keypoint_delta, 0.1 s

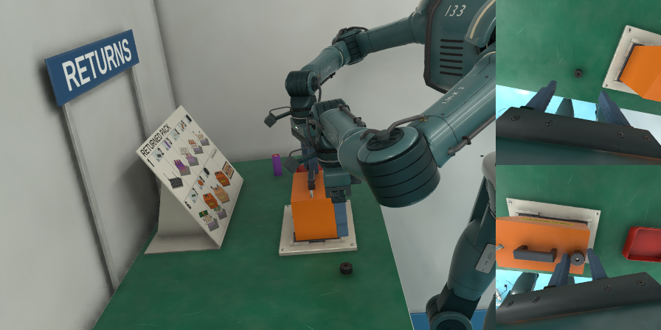R 86 461 1214, -1 100 1, -23 -1 97, 33. L 112 470 927, 0 100 1, 12 -1 99, 80. Base. Camera 593, -5 34 94, 99 15 0

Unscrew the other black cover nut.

R500501498472500495530500507 L500500500 B500500500
